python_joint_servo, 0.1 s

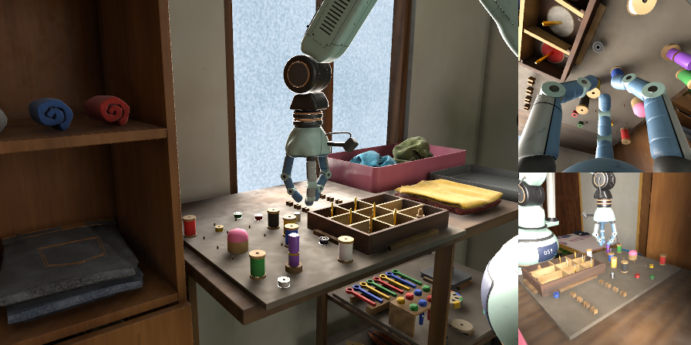R joints 1 21 117 -1 35 -69, 416 -8 117, 0 -1 -100, 36 93 -1, 21, tips 0 -19 146, 16 9 146, -16 10 147. Torso joints 278. Base. Camera 1 731 366, 57 -79 -23, -81 -59 -2
arm.servo_j([0.011, 0.371, 2.034, -0.020, 0.604, -1.200])
arm.gripper.move(0.021)
arm.move_thumb(0.000, -0.019, 0.146)
arm.move_index(0.016, 0.009, 0.146)
arm.move_middle(-0.016, 0.010, 0.147)
torso.move(0.278)
base.move(0.000, 0.000, 0.000)

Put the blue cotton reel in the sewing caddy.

arm.servo_j([-0.043, 0.428, 1.993, -0.012, 0.573, -1.153])
arm.move_thumb(0.000, -0.019, 0.147)
arm.move_index(0.016, 0.009, 0.147)
arm.move_middle(-0.016, 0.009, 0.147)
